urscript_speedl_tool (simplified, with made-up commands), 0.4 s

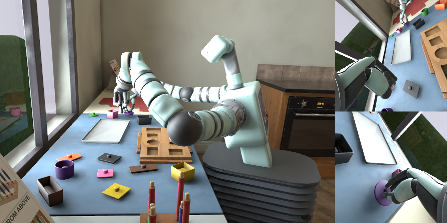R -215 406 1478, 0 100 0, -84 0 -55, 10, tips 13 29 104, 20 51 105, 5 51 105. L -156 246 886, 0 100 0, 62 0 -78, 0, tips 18 -37 68, 14 -41 105, 5 -37 63. Base. Camera 1247, 1 26 97, 100 -5 0

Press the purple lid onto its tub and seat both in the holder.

right: speedl(in_tool([0.035, 0.048, -0.108, -0.01, 0.00, 0.35]), a=5)
right: rq_move(234)
right: set_thumb([0.000, 0.000, 0.000])
right: set_index([0.002, 0.003, 0.002])
right: set_middle([0.000, 0.000, 0.000])
left: speedl(in_tool([0.000, 0.000, 0.000, 0.00, 0.00, 0.00]), a=5)
left: rq_move(255)
left: set_thumb([0.000, 0.000, 0.000])
left: set_index([0.000, 0.000, 0.000])
left: set_middle([0.000, 0.000, 0.000])
set_base([0.000, 0.000, 0.000])
